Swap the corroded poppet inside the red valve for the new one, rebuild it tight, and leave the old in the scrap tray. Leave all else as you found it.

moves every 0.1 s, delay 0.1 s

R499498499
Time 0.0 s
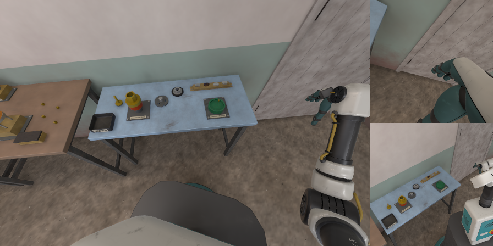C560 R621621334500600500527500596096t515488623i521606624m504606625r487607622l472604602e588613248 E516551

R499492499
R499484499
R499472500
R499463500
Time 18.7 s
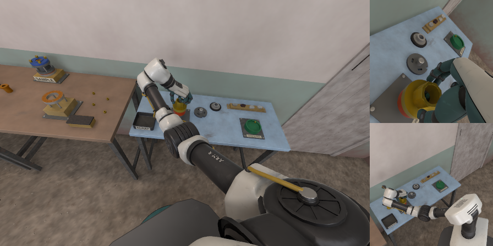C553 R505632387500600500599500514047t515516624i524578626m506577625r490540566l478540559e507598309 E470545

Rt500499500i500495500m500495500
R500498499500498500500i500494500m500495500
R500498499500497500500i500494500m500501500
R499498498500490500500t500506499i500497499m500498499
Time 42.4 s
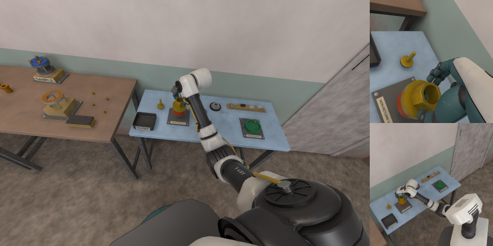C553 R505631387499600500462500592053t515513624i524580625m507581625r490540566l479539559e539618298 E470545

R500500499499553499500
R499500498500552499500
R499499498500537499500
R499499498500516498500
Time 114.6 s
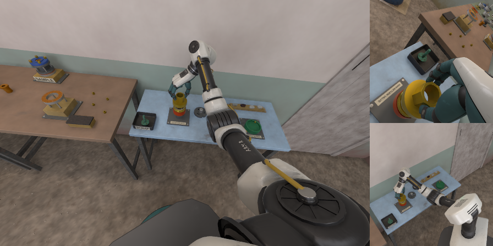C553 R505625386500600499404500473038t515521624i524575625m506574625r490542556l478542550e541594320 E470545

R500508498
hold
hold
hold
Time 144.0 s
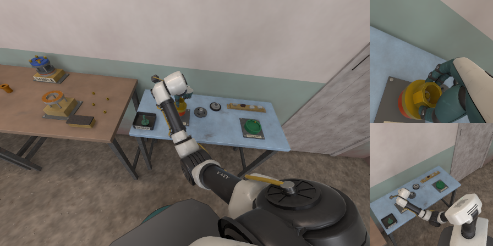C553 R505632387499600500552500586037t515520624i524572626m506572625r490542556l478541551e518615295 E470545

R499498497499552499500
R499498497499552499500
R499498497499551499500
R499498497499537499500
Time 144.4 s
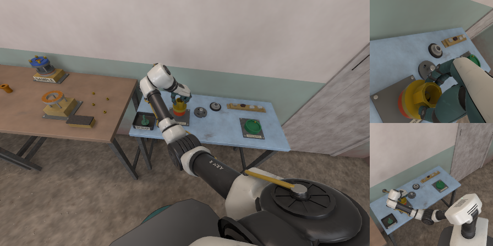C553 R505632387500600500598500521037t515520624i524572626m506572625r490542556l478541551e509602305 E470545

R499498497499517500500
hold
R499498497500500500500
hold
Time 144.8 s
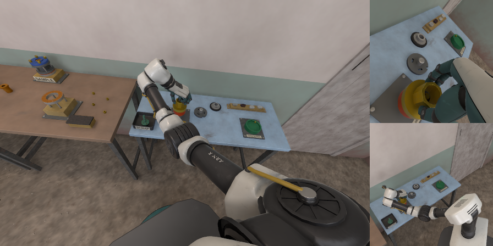C553 R506632386500600500599500513037t516519624i524572626m506572625r490542556l478541551e507598308 E470545

R500498498500500500500
Rt499521495r499501500
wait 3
R499498498499499500500t500511498i499494498m500494498
R498498498499498500500t501500500i500500501m500499500
R498498498499496500500t500498500i500502500m500502500
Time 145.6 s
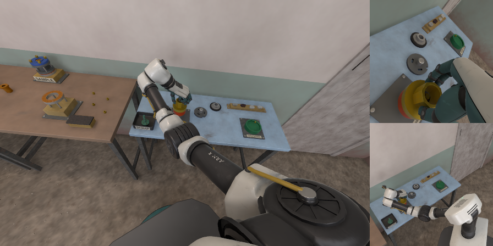C553 R506632386500600500599500513038t515519624i524572626m506572625r490543556l478541551e508598308 E470545

R498498498500493500500t500496500i500504500m500504500
R499498498500487500500t499493500i500509499m500508500r500499502l500499501
R499498498500480500500t499495500i499508499m500508499r500500504l501497503
R500498499500467500500t499498500i499504500m500504500r500499503l501498505
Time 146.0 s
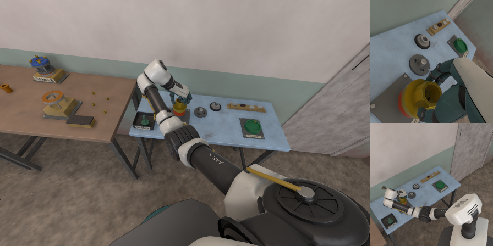C553 R505632386500600500596500527051t515513624i524579626m506578626r490542557l478541552e509602305 E470545

R500499499500455501500r500498506
R501499498500449500500t500501500i500498500
R500498498500448500500r500501503l500500502
R500498499500449500500r500500502
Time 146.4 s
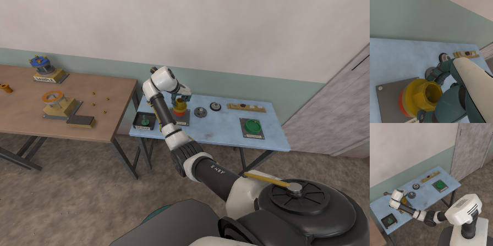C553 R505633386500600499561501579053t515513624i524581625m506581626r490540563l479539556e517615296 E470545

R500498499501449500500r500500502l500500502
R500498499501449500500m501500500
R500498499500449500500r500500502l501500502
R500498499500448500500
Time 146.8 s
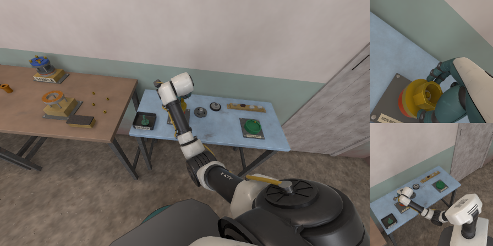C553 R505632386500600500491500600053t515513624i524580625m506581626r490541565l478539558e533620295 E470545

R500498499500449501500
R500498499499448501500
R500498499499449500500
R500498499499448500500
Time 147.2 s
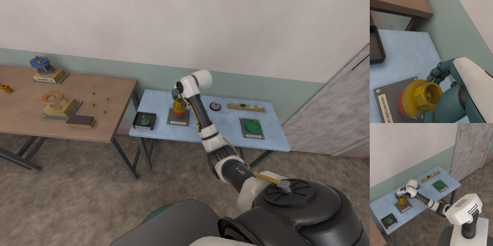C553 R505633386501600500426500567053t515513624i524580625m507581626r490541566l479539559e548614304 E470545

R500498499499449501500
R500497499499448501500
R500497499499450501500
R500497499500456501500
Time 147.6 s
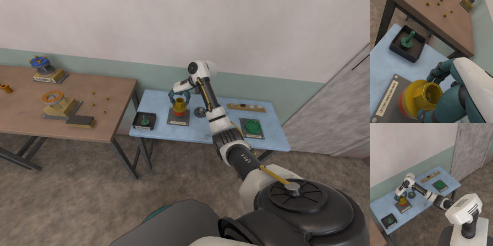C553 R505633386501600500400501499053t515513624i524580625m507581626r490541566l479539559e544601316 E470545

R500498499500463500500
R500498498500467500500
R499497498500478500500
hold
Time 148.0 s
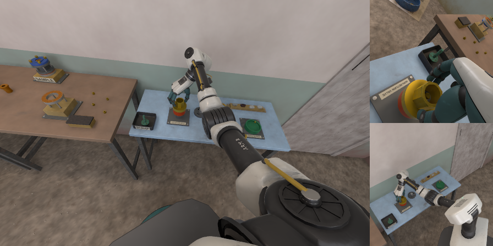C553 R505632386500600499415499447053t515513624i524580625m507581626r490541566l479539559e533586324 E470545

R501498498
hold
hold
hold
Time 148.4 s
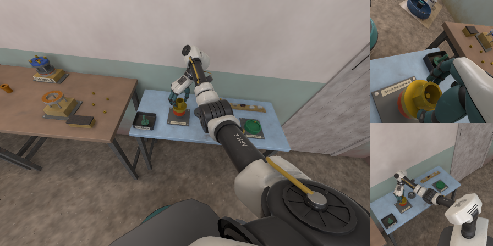C553 R505632386500600499416500446053t515513624i524580625m507581626r490541566l479539559e533586325 E470545

Rt500505500i500495500m500495500
hold
R500498498500501500500t500505500i500495500m500495500
R500498497500502500500t500504500i500495500m500495500
R500498497501503500500t500499500i500495500m500495500
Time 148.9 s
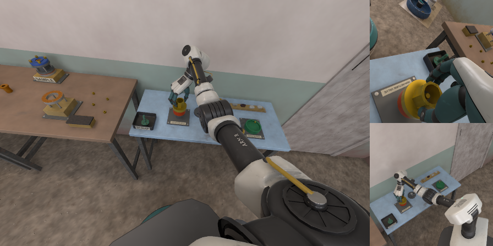C553 R505633386500600499415500447043t515517624i524575625m507575626r490541566l479539559e533587324 E470545

R500498498501504500500i500495500m500499500
R500498499500512500500t501507499i500498500m500497499r500500499
R501498499500523500500t502521496i499493498m499491497r500500497l500501498
R501498498500533500500t503531492i498487497m499486495l501500497
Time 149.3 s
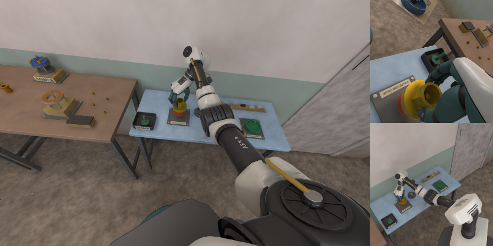C553 R505632387500600500409500459040t514518624i524572626m507573625r490541566l479539559e538593321 E470545

R500498498500540500500t504534489i498483495m499483494r500500497l501500497
R499498498500546500500t505532490r500500497l501500497
R499498498500549500500t505533489i498481495m500482494r500500497
R499498498500551500500r500500497l500500498
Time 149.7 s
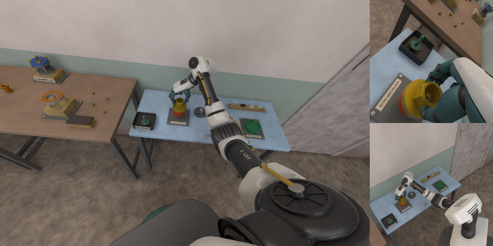C553 R505633386500600500402500518037t513521624i524572625m506572625r490541562l479539555e549608310 E470545

R499498498500551500500r500500497l500500498
R499498498501552500500
R499498498501551499500t507533489r500501497l500501498
R499498498500552499500
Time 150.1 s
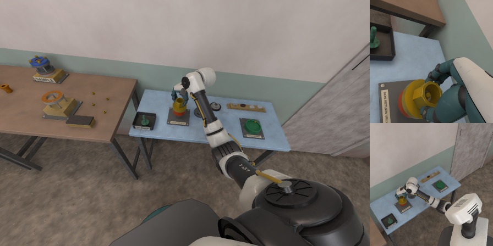C553 R505633386500600500439500579036t513521624i525572625m506573625r490540559l479539553e543618299 E470545

R499498498500552499500
R499498498500552499500
R498498498500551499500i496481495r500501499l500501499
R498498498499551499500
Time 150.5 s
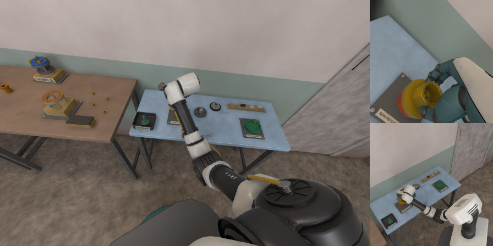C553 R505633386499600500509500600036t514521624i525572625m506572625r490541557l478540552e525619294 E470545

R498498499499551499500
R498498499500552499500
R498498498500552499500
R498498498499552499500
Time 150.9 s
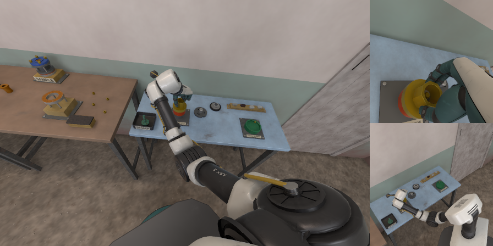C553 R505633387499600501574500568037t515521624i524572625m506572625r490542556l478541551e513610300 E470545

R499498499499551499500
R499497498499537499500
R499497498499517499500
hold
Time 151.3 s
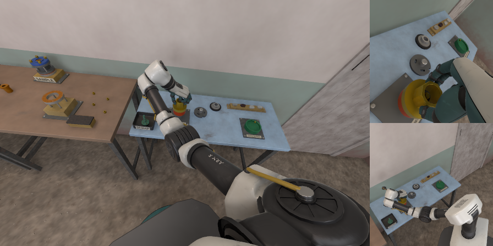C553 R505633386500600500599500514037t515521624i523572625m506572625r490542556l478541551e508598308 E470545

R499497498500501500500
hold
hold
R499498499500499500500t504530491i498482496m500484495r499501499
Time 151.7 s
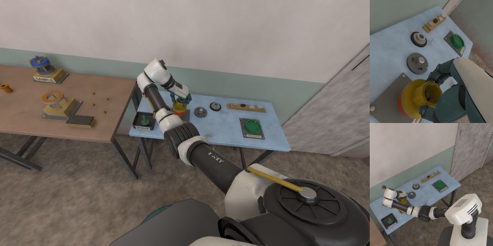C553 R505633386500600500599500513037t515521624i523572626m506572625r490542556l478541551e507598308 E470545

R499498499500498500500t502514497i499492498m500493498r500501500
R499498499500497500500t500499500i500501500m500501500r500499500
R499498499500494500500t500497500i500502500m500502500r500499500
R500498499500488500500t500496500i500504500m500504500
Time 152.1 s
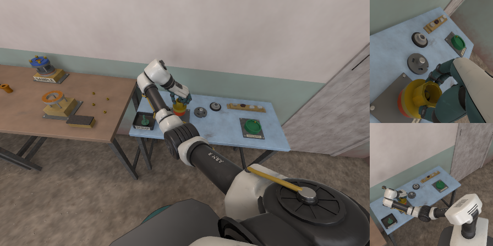C553 R505633386500600500599500516040t515519624i524574626m506574626r490542556l478541551e508599308 E470545

R500498499500480500500t500491500i500508500m500508500r500499502l500499502
R500498499500467500500t500494500m501509499r500499506l501498505
R500499498500455500500t500497500i500503500m501505500l500499504
R500499498500449500500m501500500
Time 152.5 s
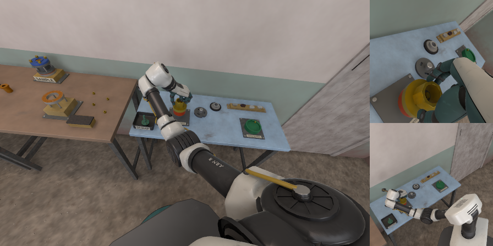C553 R505633386500600499586500551055t515512624i524582626m506582625r490541560l478540554e512609300 E470545

R500498499500449500500t500501500i500499500m500498500r500500502l500500502
R500498499500448500500r500500502
R500498499501449500500r500500502
R500498499501449500500r500500502l501500502
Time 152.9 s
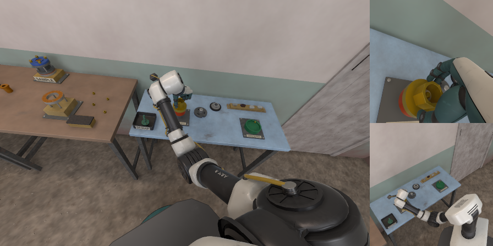C553 R505633387500600499528501596053t515513624i524581626m506581625r490541563l478539557e524618294 E470545

R500498499500449500500r500500502
R500498499499448501500
R500498498499448501500l500500501
R500498498500448501500
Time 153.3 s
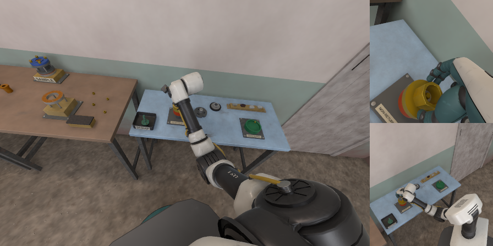C553 R505633387501600500455500589053t515513624i524581626m506581625r490541565l479539558e542618299 E470545

R500498499500449501500
R501498499499449500500
R501498499499448500500
R500498499499448501500
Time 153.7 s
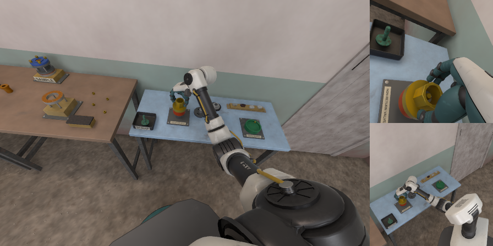C553 R505633386501600500403501526053t515513624i524581626m506581625r490541566l479539559e548608310 E470545

R500498499499450501500
R500497499500456501500
R500497499500462500500
R500497498501467500500
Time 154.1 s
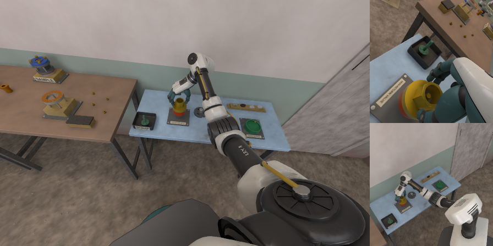C553 R505633386500600500405500469053t515513624i524581626m506581625r490541566l479539559e538593321 E470545

R499497498501479500500
R500498498500492500500
hold
hold
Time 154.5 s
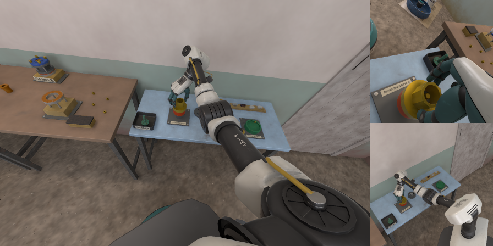C553 R505633386499600499416499446053t515513624i524581626m506581625r490541566l479539559e533586325 E470545

hold
hold
Rt500505500i500495500m500495500
R500498498500501500500
Rt500505500i500495500m500495500
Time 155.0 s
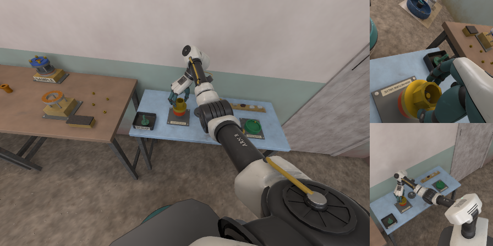C553 R505633386500600499415499447046t515516624i524577626m506577625r490541566l479539559e533586325 E470545

R500498498501502500500t500504500i500494500m500495500
R499498497501503500500t500504500i500494500m500495500
R500498497500504500500t500499500i500498500m500495500
R500498498500512499500t500505499i499496499m500498499
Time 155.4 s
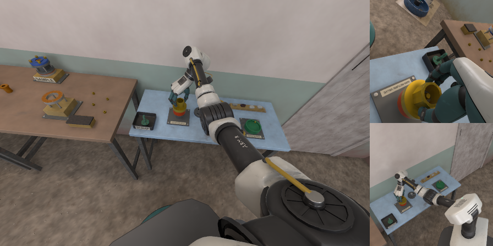C553 R505633386500600500413500450041t515517625i524573626m506572626r490541566l479539559e534588324 E470545

R500498499500522499500t502519496i499490497m500493497r500500498l500500499
R500498499500533500500t504532491i498484496m499487495r500500497l501500497
R500498499500541501500t505535489i498482495m499484494
R500498499501546500500i497482495r500500497l501501498
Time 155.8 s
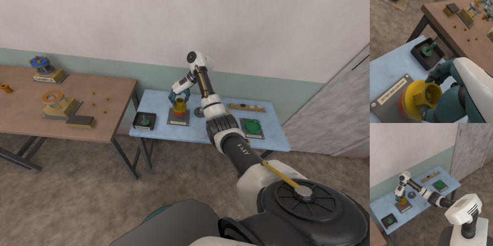C553 R505633386500600499400500491037t511520624i525572625m507572625r490541563l479539557e544601316 E470545

R500498499501550500500t508533489m499483494r500500497l501500498
R500497500501542500500t511533489l500500498
R500498500500484500500t515533490m498481494r500500497l500500498
Rt521533490i497485496l500500498
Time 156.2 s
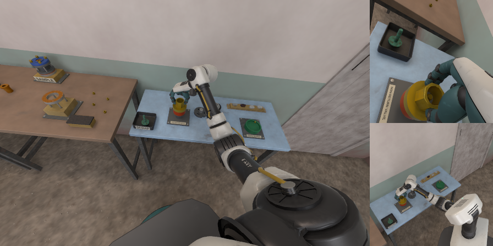C553 R505633386501600500404501529036t504521623i524570625m508573625r490540560l479540554e549609310 E470545

Rt521534489r500501497l500501498
hold
Rt512535489i497482495m499483494l500501498
R500499498500504500500t512541484i497478493m499480492r499501499
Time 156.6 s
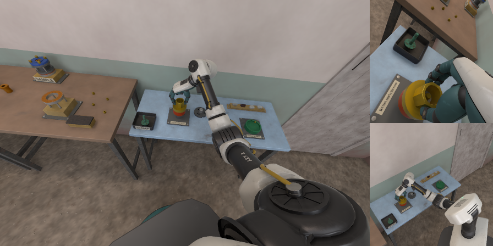C553 R505633386500600500401500510037t512520624i524572625m506572625r490541557l479541552e547605312 E470545

R500499498500512500500t513542483i497477493m499479492l500501499
R500498498500517500500t513543483
R500498498500517500500t515543483m498478491r500501499
R500498499500516499500t518543482
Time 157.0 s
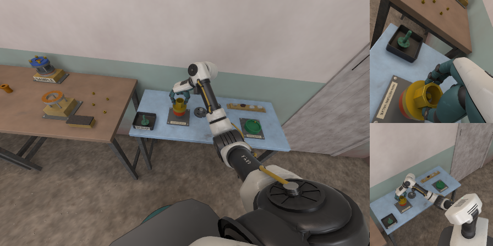C553 R505633386500600499405500530036t506521623i525570625m507573625r490542556l478542551e549608309 E470545

R500498499500514499500
R501498499501511500500t523543482m498476490
R500498499500498500500
hold
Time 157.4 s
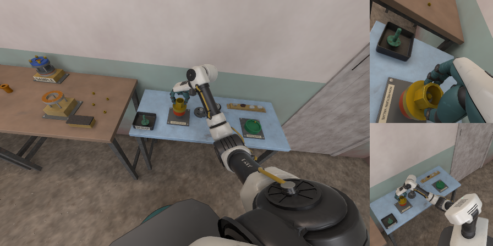C553 R505633386500600499406500534035t507521623i526569625m506573625r490543556l478542551e550610308 E470545

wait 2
Rt523543482i495478493
Rt516532490i496484495m499483494
R499498498500500500500t506510499i499495499m500495499
R499498498500498500500t500499500i500501500m500501500
R500498498500496500500t501497500i500503500m500503500
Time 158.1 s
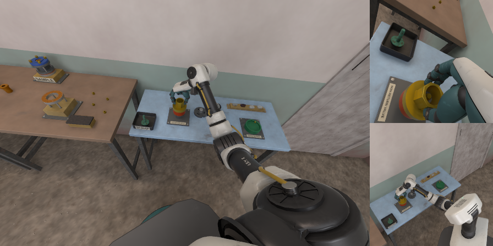C553 R505633386500600499405500532037t506520624i526570625m506573625r490543556l478542551e549609309 E470545

R500498498500496500500t502495500i500505500m500505500r500500501
R500498499500496500500t506488500i500514500m500513500r500498503l500499501
R499498499501496500500t506491501i498512500r500498506l501498505
Rt505496501i498506500m500503500r500499504l500499504
